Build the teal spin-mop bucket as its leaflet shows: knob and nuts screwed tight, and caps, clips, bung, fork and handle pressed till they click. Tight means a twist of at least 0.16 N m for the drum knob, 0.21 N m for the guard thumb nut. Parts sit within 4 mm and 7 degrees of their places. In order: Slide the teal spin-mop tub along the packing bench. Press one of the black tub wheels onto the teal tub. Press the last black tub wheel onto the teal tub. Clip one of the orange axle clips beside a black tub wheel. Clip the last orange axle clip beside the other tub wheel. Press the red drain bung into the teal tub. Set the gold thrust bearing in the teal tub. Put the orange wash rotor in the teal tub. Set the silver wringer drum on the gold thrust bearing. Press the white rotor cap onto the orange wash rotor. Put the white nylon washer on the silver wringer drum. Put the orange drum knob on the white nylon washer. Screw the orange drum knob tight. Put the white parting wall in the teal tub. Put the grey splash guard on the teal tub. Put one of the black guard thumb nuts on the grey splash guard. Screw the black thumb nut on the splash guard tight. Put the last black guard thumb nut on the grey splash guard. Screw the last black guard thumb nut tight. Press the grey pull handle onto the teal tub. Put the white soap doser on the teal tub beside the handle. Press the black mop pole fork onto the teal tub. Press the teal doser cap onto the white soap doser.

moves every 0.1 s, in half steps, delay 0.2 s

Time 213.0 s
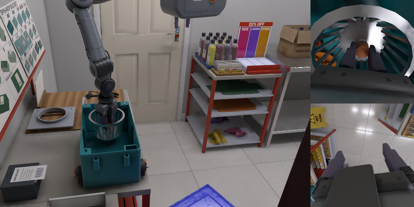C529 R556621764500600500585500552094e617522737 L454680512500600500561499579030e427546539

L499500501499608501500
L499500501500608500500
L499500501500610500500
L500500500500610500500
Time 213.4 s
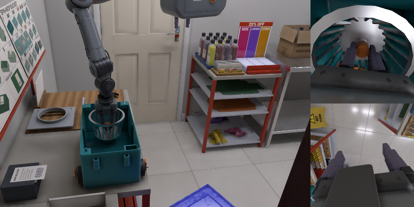C529 R556621764500600500585500552094e617522737 L454680512501600500600499507030e427546540

L500500500500602500510
L500500500500562500509
L500500500500514500500
L500500500500458500500
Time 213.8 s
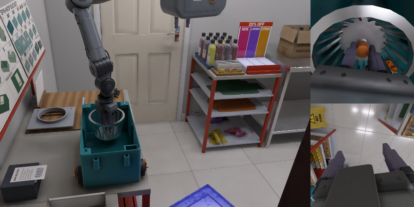C529 R556621764500600500585500552094e617522738 L454681512500600499577499436030e427546540

L500500500500412500500
L500500500500394500500
L500500500499392501500
L500500500499390501500
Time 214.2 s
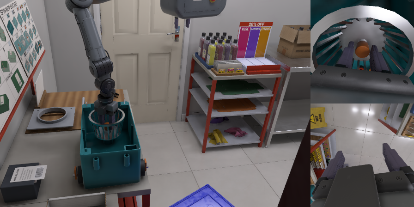C529 R556621764500600500585500552094e617522738 L454681512501600500596499472039e427546540

L500500500501390501500
L500500500500392500500
L500500500500392500500
L499500501499392501500
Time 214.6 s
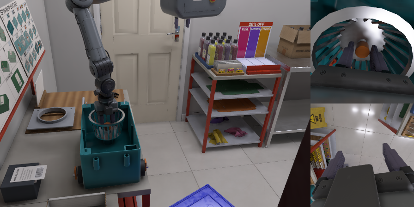C529 R556621764500600500585500552094e617522737 L454681512500600500585500553039e427546539

L501500499499392501500
L500500500500392500500
L500500500500390500500e495504507
L500500500500390500500
